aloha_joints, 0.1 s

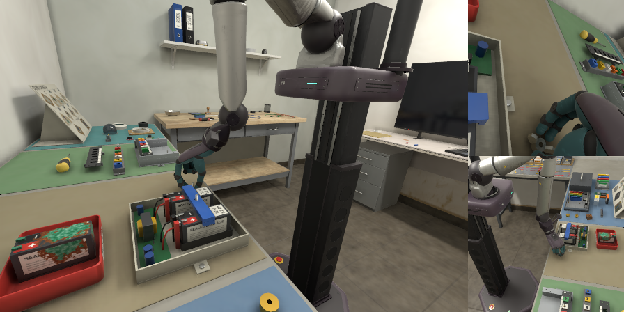R joints -8 71 -3 116 35 -41 10, 450 -30 18, 0 0 -100, 81 -59 0, 19, tips 15 30 124, 24 64 125, 6 63 125, -10 40 66, -21 39 60. Torso joints 906. Base. Camera 595 512 298, -44 -84 -31, -89 45 4
[-0.132, 1.240, -0.044, 2.023, 0.614, -0.712, 0.173, 0.19, 0.015, 0.030, 0.124, 0.024, 0.064, 0.125, 0.006, 0.063, 0.125, -0.010, 0.040, 0.066, -0.021, 0.039, 0.060, 0.906, 0.000, 0.000, 0.000]

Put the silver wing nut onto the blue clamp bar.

[-0.130, 1.251, -0.043, 2.016, 0.610, -0.718, 0.177, 0.12, 0.015, 0.034, 0.124, 0.024, 0.060, 0.125, 0.006, 0.058, 0.125, -0.009, 0.040, 0.066, -0.021, 0.039, 0.059, 0.906, 0.000, 0.000, 0.000]
